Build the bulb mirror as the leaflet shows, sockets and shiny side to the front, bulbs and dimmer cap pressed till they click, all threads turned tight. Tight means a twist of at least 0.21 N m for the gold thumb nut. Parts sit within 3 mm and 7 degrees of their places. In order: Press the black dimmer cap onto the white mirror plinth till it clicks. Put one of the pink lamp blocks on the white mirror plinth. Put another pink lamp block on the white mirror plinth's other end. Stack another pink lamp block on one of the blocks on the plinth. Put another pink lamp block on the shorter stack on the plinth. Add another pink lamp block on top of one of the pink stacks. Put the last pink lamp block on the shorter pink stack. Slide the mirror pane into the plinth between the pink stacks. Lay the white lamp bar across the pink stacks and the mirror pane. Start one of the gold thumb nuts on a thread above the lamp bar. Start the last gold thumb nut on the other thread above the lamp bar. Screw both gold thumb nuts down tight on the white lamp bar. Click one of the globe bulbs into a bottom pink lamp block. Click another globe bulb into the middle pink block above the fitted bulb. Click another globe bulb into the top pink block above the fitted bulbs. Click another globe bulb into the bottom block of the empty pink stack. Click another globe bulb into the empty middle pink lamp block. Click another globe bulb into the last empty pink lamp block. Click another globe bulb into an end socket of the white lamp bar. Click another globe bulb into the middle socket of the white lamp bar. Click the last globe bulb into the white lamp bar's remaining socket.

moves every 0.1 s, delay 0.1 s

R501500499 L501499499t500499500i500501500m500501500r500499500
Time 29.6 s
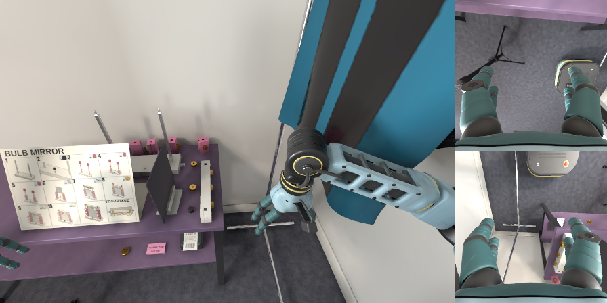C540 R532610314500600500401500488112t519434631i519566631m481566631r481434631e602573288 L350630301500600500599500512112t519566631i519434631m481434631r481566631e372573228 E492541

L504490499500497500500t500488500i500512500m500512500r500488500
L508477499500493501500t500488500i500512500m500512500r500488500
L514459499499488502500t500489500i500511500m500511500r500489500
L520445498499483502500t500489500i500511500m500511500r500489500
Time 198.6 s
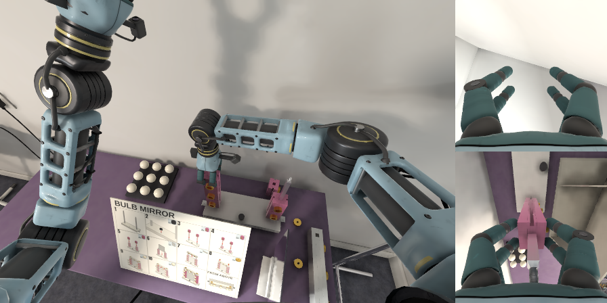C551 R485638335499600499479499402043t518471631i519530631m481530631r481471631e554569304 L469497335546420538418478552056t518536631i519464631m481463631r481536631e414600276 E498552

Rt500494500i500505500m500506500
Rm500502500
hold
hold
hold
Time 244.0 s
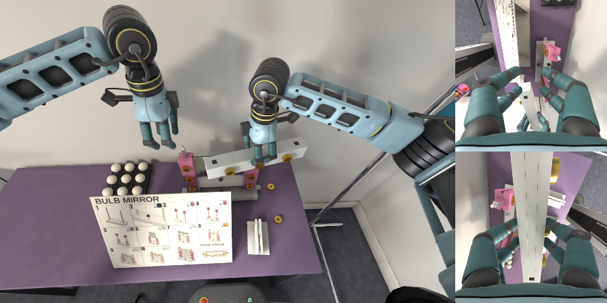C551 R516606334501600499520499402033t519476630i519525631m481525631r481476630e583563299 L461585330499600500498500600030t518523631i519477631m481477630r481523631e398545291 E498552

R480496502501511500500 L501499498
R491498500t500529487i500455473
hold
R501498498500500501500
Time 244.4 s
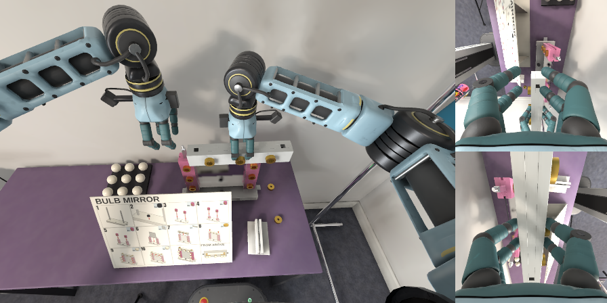C551 R507605336501600500503500400033t519476630i519525631m481525631r481476630e575562303 L461585330499600500498500600030t518523631i519477631m481477630r481523631e398545291 E498552

hold
hold
R500499499
hold
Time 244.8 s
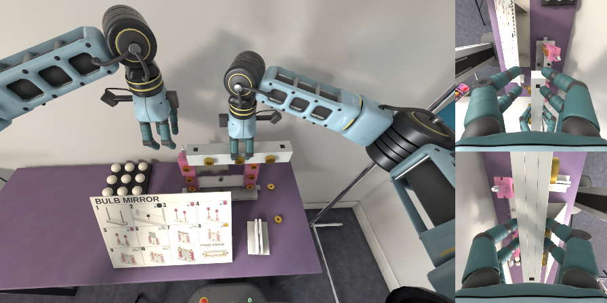C551 R507605336500600500503500400033t519476630i519525631m481525631r481476630e575562303 L461585330499600500498500600030t518523631i519477631m481477630r481523631e398545291 E498552

L501499499
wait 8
R493499507
R486499517
R479499525
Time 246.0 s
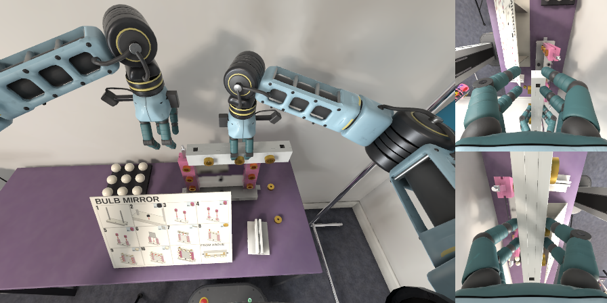C551 R507605336500600500503500400033t519476630i519525631m481525631r481476630e574562303 L462585330499600500498500600030t518523631i519477631m481477630r481523631e398545291 E498552

R476499529500500500500
R474499530
R475500529500500500500
R480504523 L501499498
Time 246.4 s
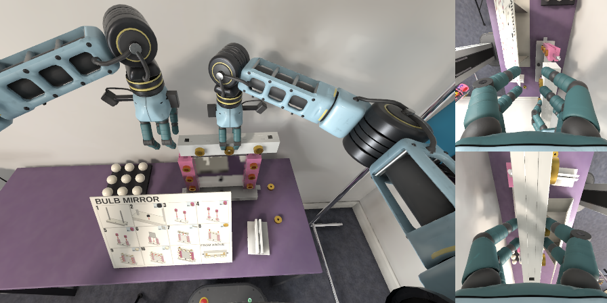C551 R498605346500600499503499400033t519476630i519525631m481525631r481476630e562560305 L462585330499600500498500600030t518523631i519477631m481477630r481523631e398545291 E498552

R486508517
R492512509
R497514504501500501500
R500515500
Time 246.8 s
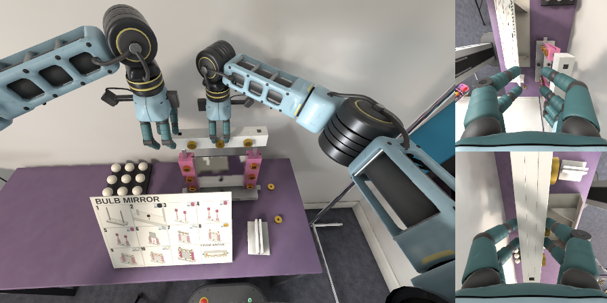C551 R493607353501600498503498400033t519476630i519525631m481525631r481476630e552559306 L462585330499600500498500600030t518523631i519477631m481477630r481523631e398545291 E498552

R501515499
R501514498
R501512498
R501508498
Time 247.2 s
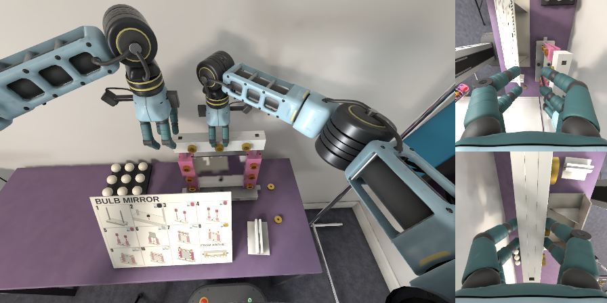C551 R492613354500600499503499400033t519476630i519525631m481525631r481476630e551561305 L462585330499600500498500600030t518523631i519477631m481477630r481523631e398545291 E498552

Rt500528488m500455473
hold
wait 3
R502498498
R503498498
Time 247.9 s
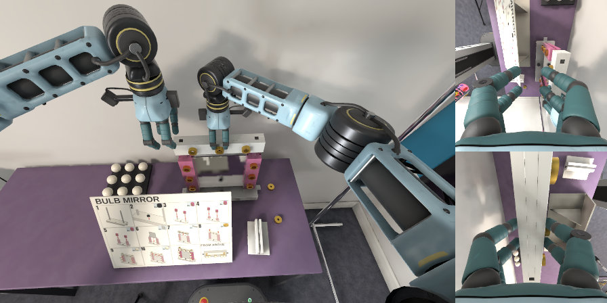C551 R492616354500600499503499400033t519476630i519525631m481525631r481476630e551562305 L462585330499600500498500600030t518523631i519477631m481477630r481523631e398545291 E498552

hold
hold
R502507498
R502515498
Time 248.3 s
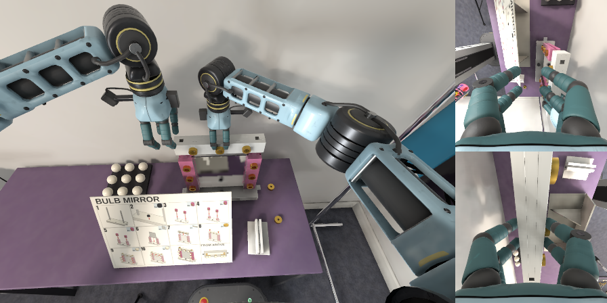C551 R493616354500600499503499400033t519476630i519525631m481525631r481476630e552562305 L462585330499600500498500600030t518523631i519477631m481477630r481523631e398545291 E498552

R502520498
R502519499
R502516499
R502512499
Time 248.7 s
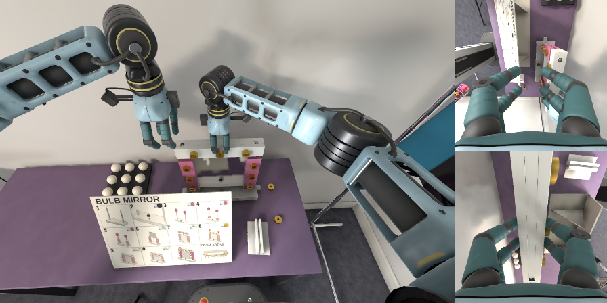C551 R493622354500600499503499400033t518476630i519525631m481525631r481476630e551565305 L462585330499600500498500600030t518523631i519477631m481477630r481523631e398545291 E498552

R502507498
hold
hold
R502501499t500522492i500464482m500464482r500534484
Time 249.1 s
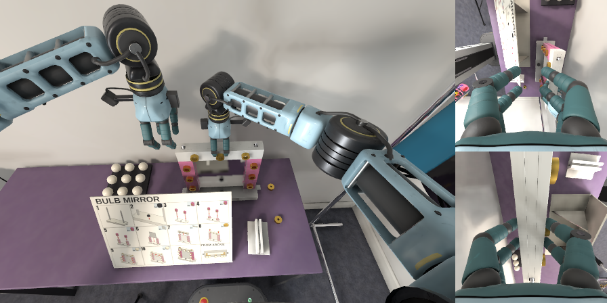C551 R493625354500600499503499400033t518476630i519525631m481525631r481476630e551566304 L462585330499600500498500600030t518523631i519477631m481477630r481523631e398545291 E498552

Rt500508498i500487496m500487496r500512496
Rt500499500i500501500m500501500r500499500
Rt500497500i500503500m500503500r500497500
Rt500495500i500504500m500504500r500495500
Rt500489500i500510500m500510500r500488500
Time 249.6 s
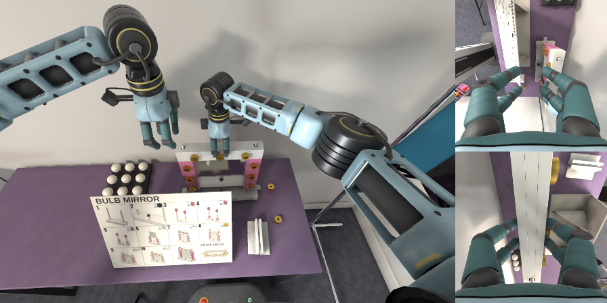C551 R493625354500600499503499400039t518473630i519528631m481528631r481473631e551566305 L462585330499600500498500600030t518523631i519477631m481477630r481523631e398545291 E498552

Rm500511500r500490500
Rt500494501i500506500m500510500
Rm500504500
R501499498m500499500
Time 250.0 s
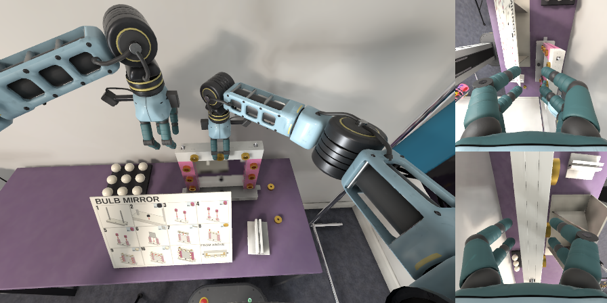C551 R493626354500600499503499400057t518463631i519536631m481538631r481464631e551566304 L462585330499600500498500600030t518523631i519477631m481477630r481523631e398545291 E498552

hold
Rr500500501
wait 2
R501485499
R502472498500499500500
R509461492500496500500
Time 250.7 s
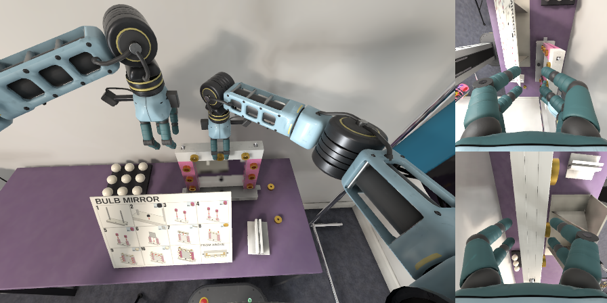C551 R493625354500600499503499400057t518463631i519537631m481537631r481463631e551566304 L462585330499600500498500600030t518523631i519477631m481477630r481523631e398545291 E498552

R518462485500491500500
R534476472500482500500
R547492461500474500500
R556505453500469500500
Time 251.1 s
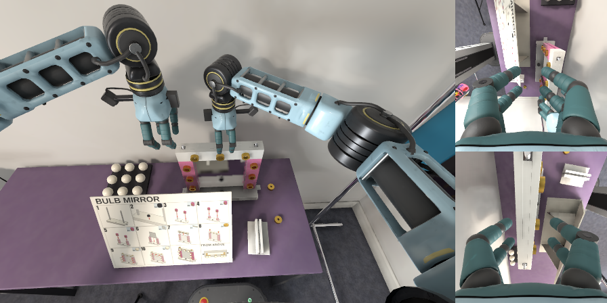C551 R498613350500600500513500401057t518463631i519537631m481537631r481463631e560562305 L462585330499600500498500600030t518523631i519477631m481477630r481523631e399545291 E498552

R559510449499468500500
R559511448499467500500
R558512449498467500500
R556514452499466499500
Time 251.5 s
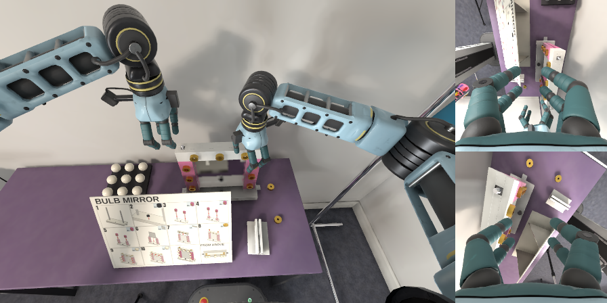C551 R514614336499600501543501410057t518463631i519537631m481537631r481463631e584565298 L462585330499600500498500600030t518523631i519477631m481477630r481523631e398545291 E498552

R553517455499465499500
R548522461499465499500
R542526466498465500500
R535530474499465500500
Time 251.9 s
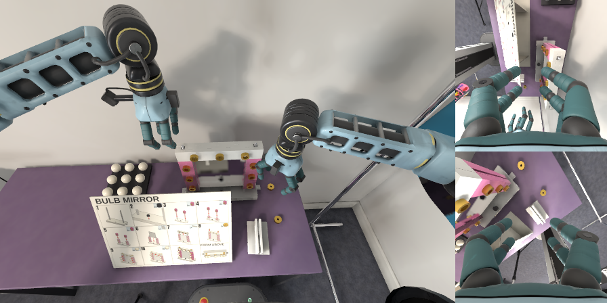C551 R534620318499600501579501439057t518463631i519537631m481537631r481463631e603565285 L462585330499600500498500600030t518523631i519477631m481477630r481523631e398545291 E498552

R529533480499465500500
R522537488500465500500
R517540494500465500500
R513544499500465500500
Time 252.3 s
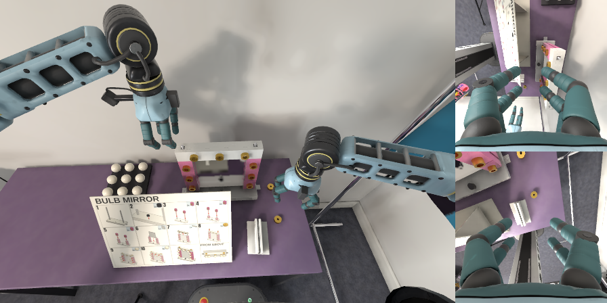C551 R545632311499600500597501476057t518463631i519537631m481537631r481463631e611565275 L462585330499600500498500600030t518523631i519477631m481477630r481523631e398545292 E498552

R509546502500465500500
R507547503501465500500
R507547504501465500500
R507547504501465500500
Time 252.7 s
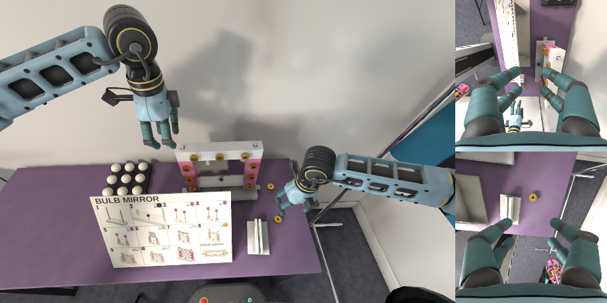C551 R549648312499600499598501518057t518463631i519537631m481537631r481463631e611569273 L462585330499600500498500600030t518523631i519477631m481477630r481523631e398545291 E498552

R507547505501465500500e489512508
R506547505501465500500e488512509
R507546505501465500500e487512509
R506544504501467500500
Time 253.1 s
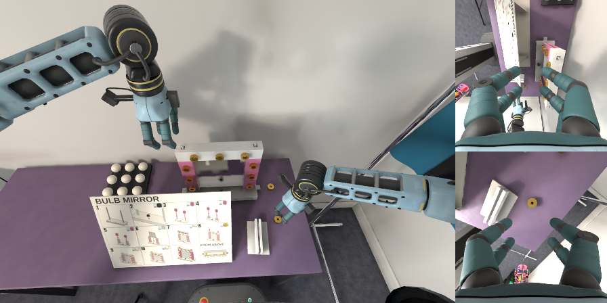C551 R551665313500600499582501557057t518463631i519537631m481537631r481463631e607574276 L462585330499600500498500600030t518523631i519477631m481477630r481523631e398546291 E498552

R506540503501470500500
R505532503501475501500
R504524502501481501500
R502513501
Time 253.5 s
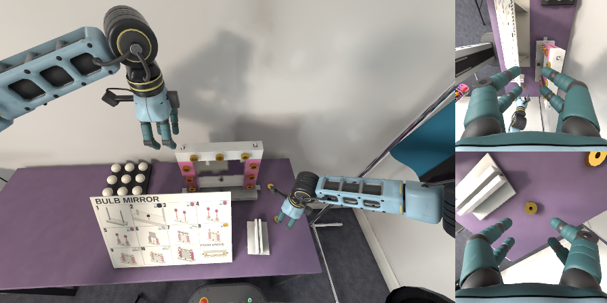C551 R554679315500600499556501583057t518463631i519537631m481537631r481463631e603579278 L462585330499600500498500600030t518523631i519477631m481477630r481523631e398546291 E498552

R500506500501495500500
hold
hold
hold
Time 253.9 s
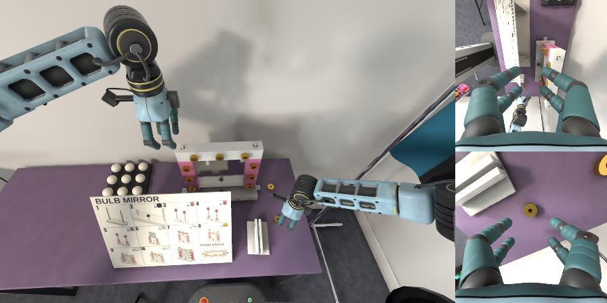C551 R554683316499600500547501588057t518463631i519537631m481537631r481463631e602580279 L462585330499600500498500600030t518523631i519477631m481477630r481523631e398546291 E498552

hold
hold
R499499499
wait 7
R498509499t500505500i500495500m500495500r500505500
R497519499500501499500
R497526499i500495500m500495500r500505500
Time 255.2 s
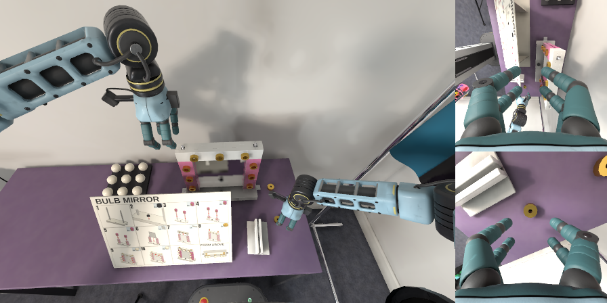C551 R554684316500600500547500588055t518464631i519536631m481536631r481464631e601581279 L462585330499600500498500600030t518523631i519477631m481477630r481523631e398546291 E498552

R498527499t500504499i500494499m500494499r500506499
R499525499t500511498i500483497m500483497r500517497
R499522498t500501500i500500501m500500501r500501500
R500514499t500497501i500504501m500504501
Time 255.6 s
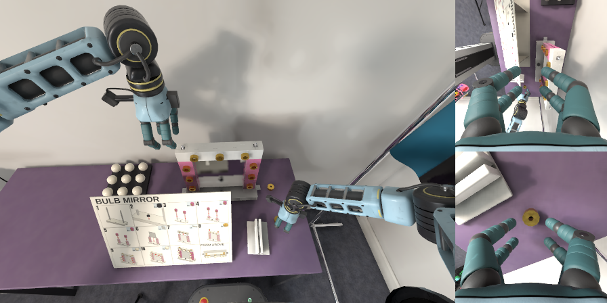C551 R553693316500600499548500588039t518472630i519527630m481527630r481473631e596586280 L462585330499600500498500600030t518523631i519477631m481477630r481523631e398546291 E498552

R500507499r500492501
hold
Rt500499500r500498500
hold
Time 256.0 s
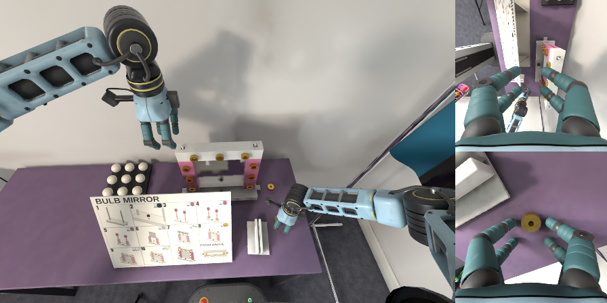C551 R553697316500600500548500588045t518470631i519531631m481531631r481469631e594588280 L462585330499600500498500600030t518523631i519477631m481477630r481523631e398546291 E498552

Rt500506500i500494500m500494500r500506500
Rt500512500i500488500m500488500r500512500
Rt500512500i500488500m500488500r500512500
Rt500506500i500494500m500494500r500506500
Rt500504498i500494498m500494498r500506498
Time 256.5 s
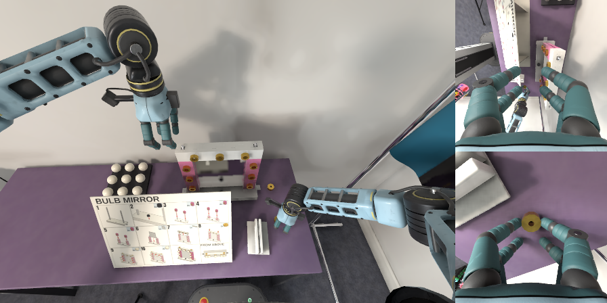C551 R553697316500600500548500588026t518479632i519522631m481520631r481480631e594588280 L462585330499600500498500600030t518523631i519477631m481477630r481523631e398546291 E498552

Rt500507497i500489496m500491496r500509496
Rt500509497i500486495m500489496r500511496
Rt500508498i500487496
Rt500509498i500486496m500494499r500506499
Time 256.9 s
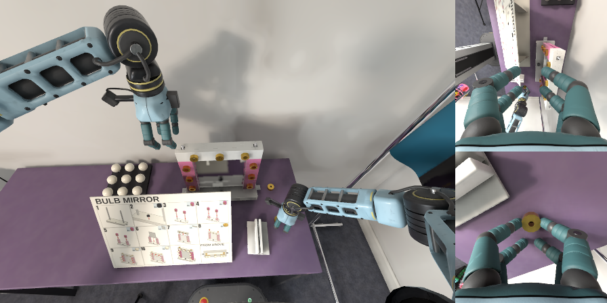C551 R553697316500600500548500588023t518481630i519520631m481511628r481489628e594588280 L462585330499600500498500600030t518523631i519477631m481477630r481523631e398546291 E498552

hold
Rm500499500r500501500
hold
R500497499 L499500499500499500500
R500486499 L495502502500493500500
R499472499 L490504506500486500500
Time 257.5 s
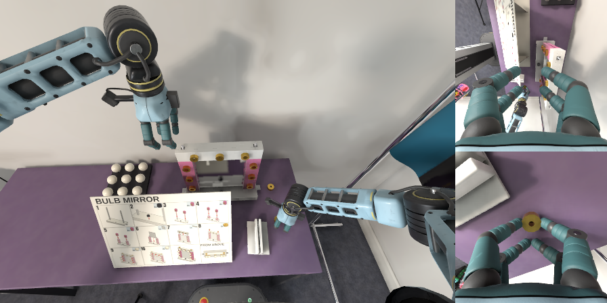C551 R553697315500600500548500588023t518481631i519520631m481508627r481492627e594588280 L462585330499600500498500600030t518523631i519477631m481477630r481523631e398546291 E498552

R497457500500498500500 L484506510501477500500
R494447500500496500500 L479508513501471500500
R489439501500492500500 L476510515501467500500
R484434501500488500500 L475511516500465500500
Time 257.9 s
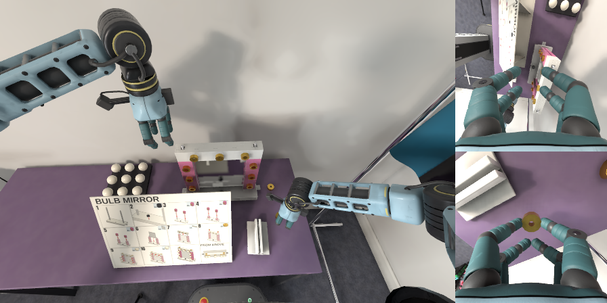C551 R552684316500600500546500589023t518481631i519520631m481508627r481492627e600581280 L457587334499600500475500597030t518523631i519477631m481477630r481523631e396546290 E498552

R480432502499484500500 L475511517500465500500
R478431503499482500500 L475510517500465500500
R477431503499481500500 L475510517501465500500
R476431504499481500500e498474513 L475510516501465500500
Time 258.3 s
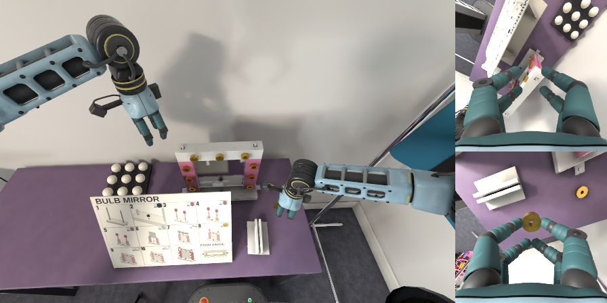C551 R546661317500600500531500595023t518481631i519520631m481508627r481492627e605572280 L449591340500600499438500578030t518523631i519477631m481477630r481523631e394548288 E498552

R474432504499481500500 L475510516501465501500
R470434506499480500500 L476510516500465501500
R464438508500479500500 L477510515500467500500
R458442511500478500500 L479509514501470500500
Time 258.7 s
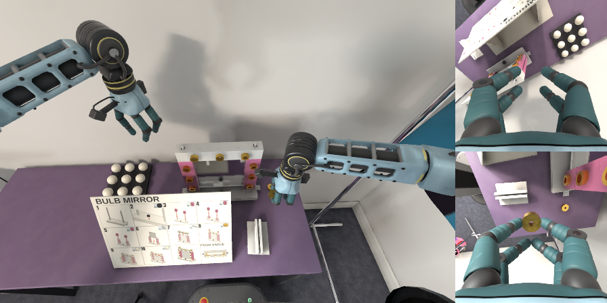C551 R538638319500600500509500600023t518481631i519520631m481508627r481492627e604564285 L440595346500600499411500545030t518523631i519477631m481477630r481523631e393550287 E498552

R451448514500478500500 L483507511501475500500
R446455516499477500500 L487505508501481501500
R441463519499477500500 L493503504500489500500
R438470520500477500500 L497501501
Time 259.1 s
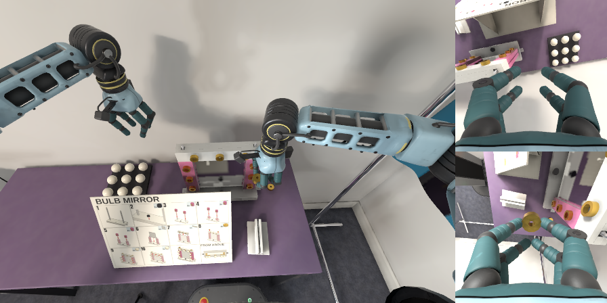C551 R522620324500600500482500598023t518481631i519520631m481508627r481492627e593558295 L434598351500600499401500515030t518523631i519477631m481477630r481523631e392551287 E498552

R436476522500478500500
R435480522501478501500
R438484521501480501500
R444487519501481501500
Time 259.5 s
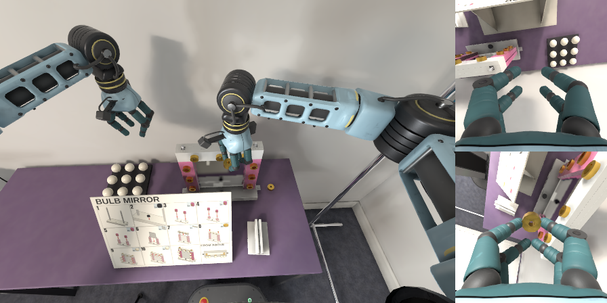C551 R500610332501600499456501590023t518481631i519520631m481508627r481492627e571555304 L433598351500600499401500510030t518523631i519477631m481477630r481523631e393551287 E498552

R455489516501485501500
R468492512501489501500
R482495507501494501500
hold
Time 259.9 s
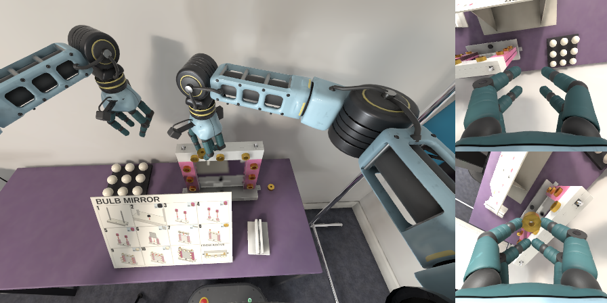C551 R483606338501600499440501580023t518481631i519520631m481508627r481492627e553553306 L433599351500600499401500511030t518523631i519477631m481477630r481523631e393551287 E498552

hold
hold
hold
R501499499501500500500
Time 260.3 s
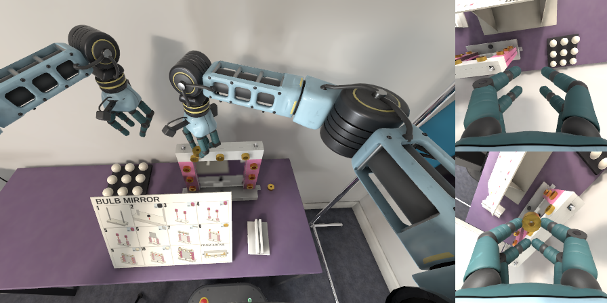C551 R481606340500600499438501578023t518481631i519520631m481508627r481492627e550552306 L433598351500600499401500511030t518523631i519477631m481477630r481523631e393551287 E498552

hold
B503500503
B512499511
B524498522
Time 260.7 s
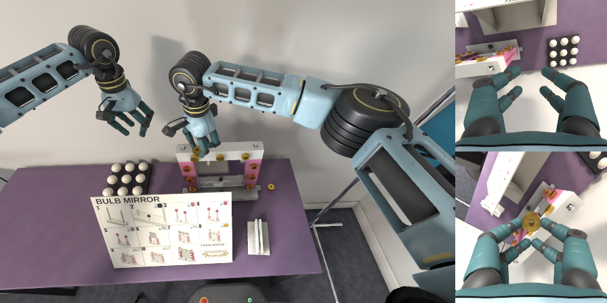C551 R481606340500600500438500578023t518481631i519520631m481508627r481492627e550552307 L433598351500600499401500511030t518523631i519477631m481477630r481523631e393551287 E498552

B535498531
B539498535
B537498533
B530498526
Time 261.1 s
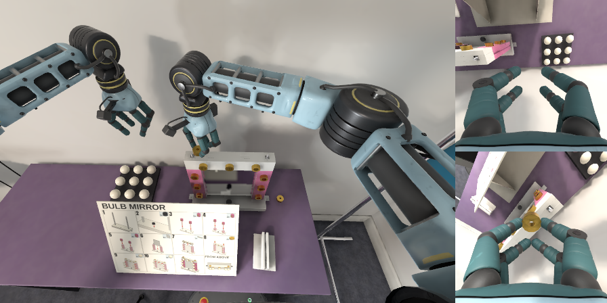C551 R481606341500600500438500578023t518481631i519520631m481508627r481492627e548553311 L433598353500600500401500511030t518523631i519477631m481477630r481523631e392551290 E498552

B518499516
hold
R503497492
hold
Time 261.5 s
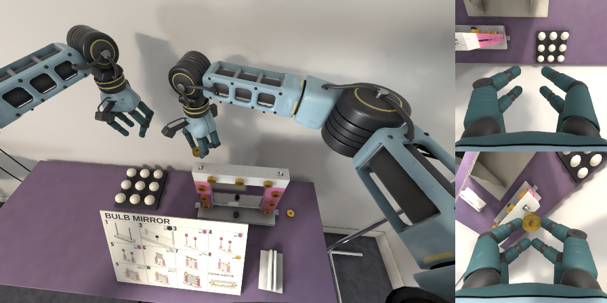C552 R481606338500600500438500578023t518481631i519520631m481508627r481492627e551552304 L433599350500600499401500511030t518523631i519477631m481477630r481523631e393550284 E498552

hold
hold
hold
hold
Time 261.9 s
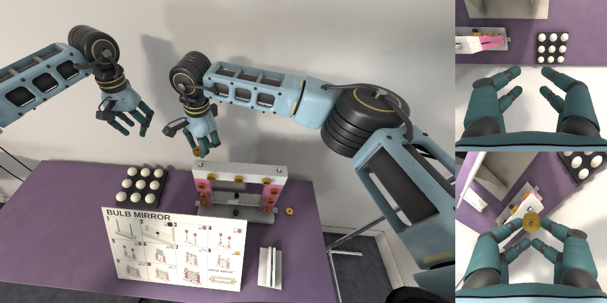C551 R481606340500600500438500578023t518481631i519520631m481508627r481492627e550552307 L433598352500600499401500511030t518523631i519477631m481477630r481523631e393551288 E498552

hold
hold
hold
hold
